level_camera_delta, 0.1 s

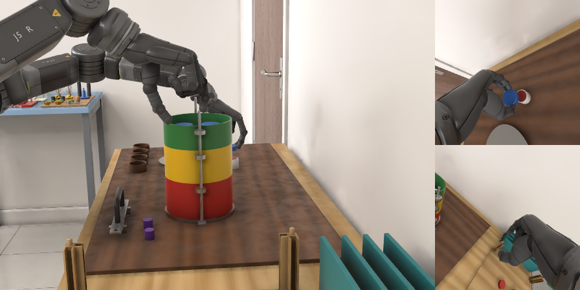R -55 155 870, 25 97 7, 93 -26 26, 28, tips 15 17 124, 15 77 126, 7 44 74, -10 40 66, -22 39 59. L 27 382 1567, 0 100 1, -94 0 -34, 36, tips 15 -21 124, 23 -72 125, 7 -72 125, -10 -43 56, -22 -42 51. Base. Camera 456, 0 24 97, 100 2 0

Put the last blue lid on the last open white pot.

R500500500500500500501t500500500m500500500r500500500l500500500 L507501482500500500485t502483497i499507499m499509498r500499500l500500500 B500500500
